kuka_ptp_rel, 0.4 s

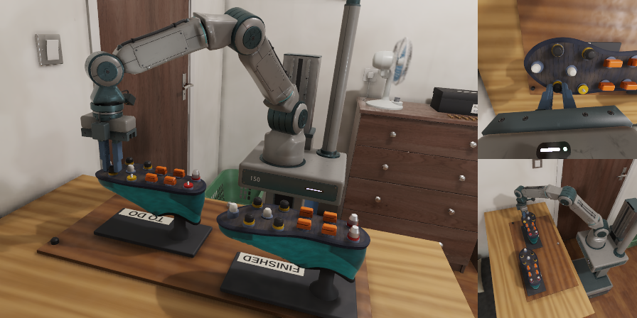R joints 18 42 -24 73 17 69 130, 578 -318 1012, 0 1 -100, -14 99 1, 17. Torso joints 517. Base. Camera 1203 183 1334, -89 -27 -36, -31 95 6

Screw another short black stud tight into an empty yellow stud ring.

PTP_REL {A1 4.73, A2 -0.91, A3 8.31, A4 -0.42, A5 -5.99, A6 -0.50, A7 -34.99}
GRIP(32.2)
